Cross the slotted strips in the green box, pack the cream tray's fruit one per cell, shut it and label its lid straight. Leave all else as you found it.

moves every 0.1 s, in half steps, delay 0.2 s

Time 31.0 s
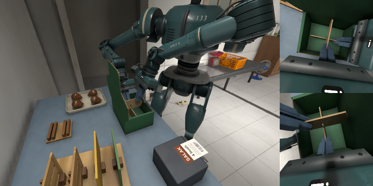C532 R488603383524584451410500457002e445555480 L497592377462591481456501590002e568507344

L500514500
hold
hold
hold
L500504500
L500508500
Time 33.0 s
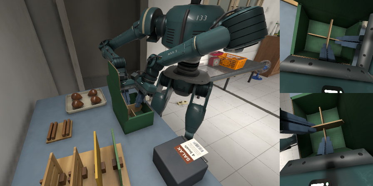C532 R487603383523584451410499457002e446555480 L497598378462591481457500590002e566512344

L500508500500500500500
hold
L500502500
L498504499
L498506499
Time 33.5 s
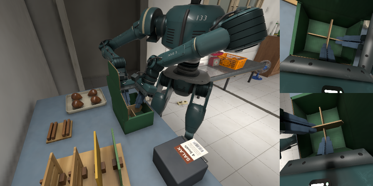C532 R487603383523584451410499457002e445555480 L497599377462591481456500590002e566513344

L498506499
hold
L498504499
L498504499
L498504499
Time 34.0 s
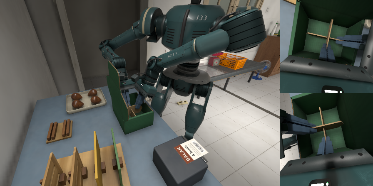C532 R487603383523584451410499457002e445555480 L497600377462591481457500590002e566513344

L498504499
L498504499
L498504499
L498504499
L500504500
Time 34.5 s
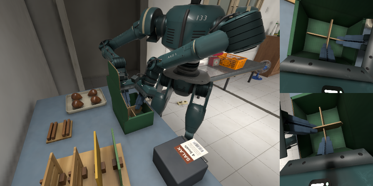C532 R487603383523584451410499457002e445555480 L497601377462591481456500590002e566514344

L500504500
L498504499
L498504499
L498504499
L498504499
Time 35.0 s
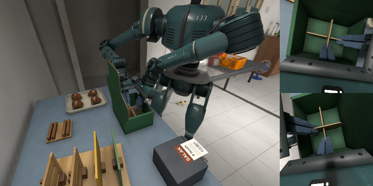C532 R487603383523584451410499457002e446555480 L497602377462591481456500590002e565515344

L498504499
L500504500
L500504500
L498504499
L498504499
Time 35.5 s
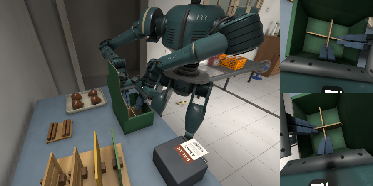C532 R487603383523584451410499457002e446555480 L497603377462591481456500590002e565515344

L498504499
L498506499
hold
hold
L500506500
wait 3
L502506501
hold
L501506498
L498506499
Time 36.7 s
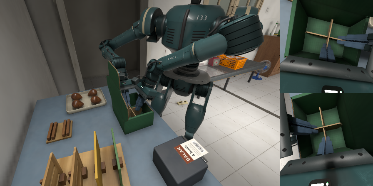C532 R487603383523584450410499457002e445555480 L497603377462590481456500590002e565516344

hold
L499508502
L499506502
hold
L502506501
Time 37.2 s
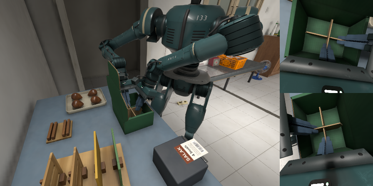C532 R487603383523584450410499457002e446555480 L497603377462591481456500590002e565516344

hold
hold
L503506499
L504506498
L502508497
L501508496
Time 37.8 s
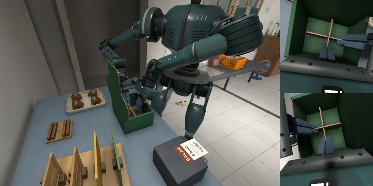C532 R487603383523584450410499457002e445555480 L497603377462590481457500590002e566516344

hold
L498506496
L496506495
hold
L495506497
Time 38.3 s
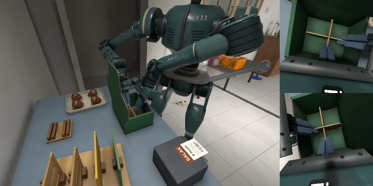C532 R487603383523584450410499457002e446555480 L497603377462591482457500590002e566516344

L494506498
L493506500
hold
L496504502
L498506503
hold
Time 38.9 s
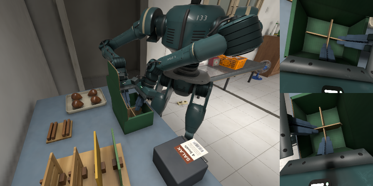C532 R487603383522584450409499458002e445555480 L497603377462591481456501590002e565516345

L501506506
L504506505
hold
L507506504
L508506503
hold
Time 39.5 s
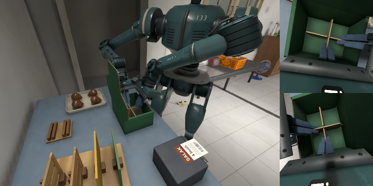C532 R487603383523584451410499457002e445555480 L497603378462590481456501590002e565516344

L506508499
L505508496
L506508494
L504508493
L503508492
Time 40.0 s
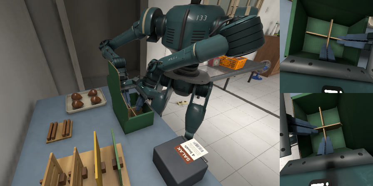C532 R487603383523584451410500457002e446555480 L498603378461590482457499590002e566516344

L502508489
L501508488
L498506489
L496506488
L496506488
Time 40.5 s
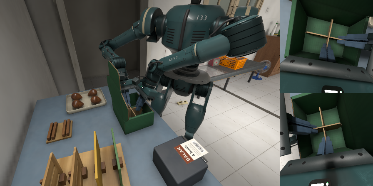C532 R487603383523584451410500457002e446555480 L498603377461591483457499590002e567516343

L495506489
L493506493
hold
L495506497
L495506497
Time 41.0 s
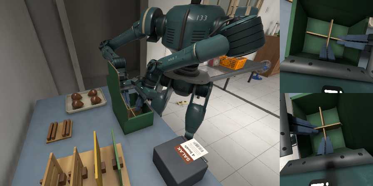C532 R487603383522584450409499458002e446555480 L497603377462591482457500590002e566516344

L494506498
L493506500
L493506503
L495506504
hold
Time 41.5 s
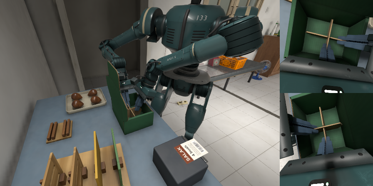C532 R487603383522584450409499458002e446555480 L497603377462591481456501590002e565516344

L498506506
L497506508
L499506512
L502506511
L502506511
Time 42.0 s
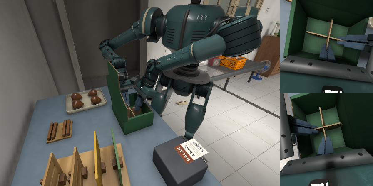C532 R487603383522584450409499458002e445555480 L497603377463591480456501590002e565517345

L504506512
L507506512
hold
L505508511
L508508510
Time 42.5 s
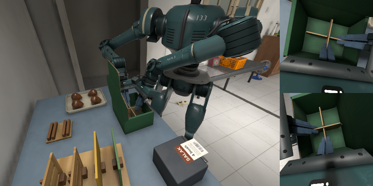C532 R487603384523584451410500457002e445555480 L497603378462590480455501590002e565517345

L509508508
L508508506
hold
L508508503
L509508501
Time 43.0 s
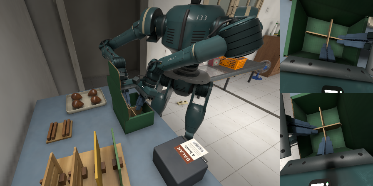C532 R487603384523584451410500457002e445555480 L498603378461590480456500590002e566517344

L508508498
L508508496
L506508494
L506508492
L504510491
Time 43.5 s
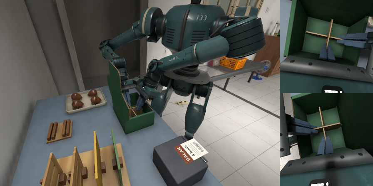C532 R488603384524584451410500456002e445555480 L498603378461590482457499590002e567517343

L502508489
L502508489
L502508487
L499508487
L497508486
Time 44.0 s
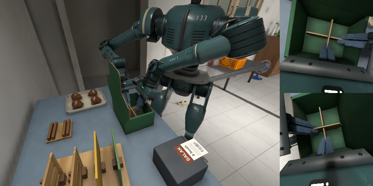C532 R488603383523584451410500457002e446555479 L498603377461590483458499591002e567517343

L497508486
L497508486
L496508485
L495506487
L495506489
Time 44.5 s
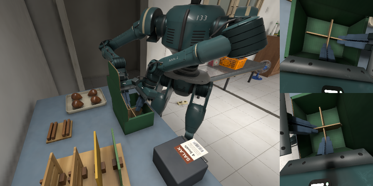C532 R487603383523584450409499458002e446555479 L498603377461591483458499591002e567517343

L497508491
L499508494498500499500
L501508496498504499500
L501506498500504500500
L503506499500504500500
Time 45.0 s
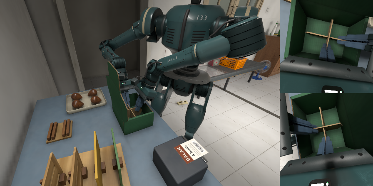C532 R487603383522584450409499458002e446555479 L497603376461591483459500591002e567517343

L503508502
L503508502498502499500
L500508500
L497506501
hold
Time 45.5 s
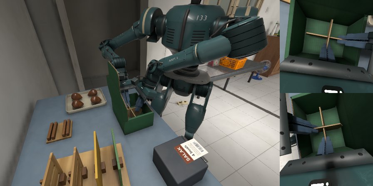C532 R487603383522584450409499458002e445555480 L497603377461590483461500592002e567517343

L496506502
L493506503
hold
L492506504
L492506504
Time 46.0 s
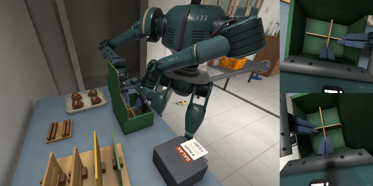C532 R487603383522584451409499458002e445555480 L497603377461591483461501592002e567517343

R506502502 L491506506
hold
L494506508
L497506508
L500506507502500501500
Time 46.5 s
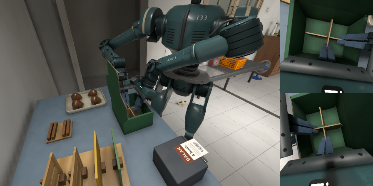C532 R486603383522584450409499458002e445555480 L496603377462591482460501592002e566517344

L502506504502496501500
L503506502502496501500
L504506501503496499500
L504508501503496499500
hold
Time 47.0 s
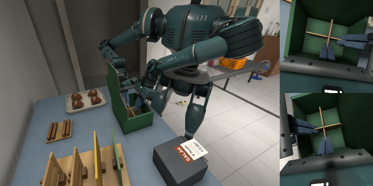C532 R487603383522584450409499458002e445555480 L497603377461590481458501591002e566517344

hold
L502508504
L501508506
L503508507
L504506508
L506508509
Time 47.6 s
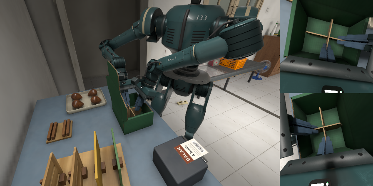C532 R487603383522584450409499458002e445555480 L497603377462590481456500590002e566518344

L503508509
L503506509
L506508509
L508508510
hold
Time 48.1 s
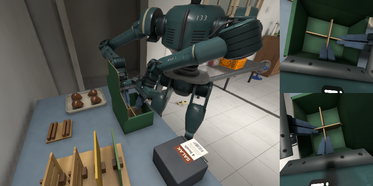C532 R487603384523584451410500457002e445555480 L497603378462590480456501590002e566518344

L506508509
L507508507
L509508508
L510508507
L509508504
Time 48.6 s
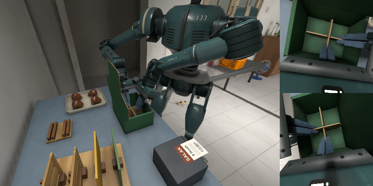C532 R487603384524584451410500457002e445555480 L498603378461590481456500590002e566518344

hold
L509508501
L510508499
L511508498
L511510495
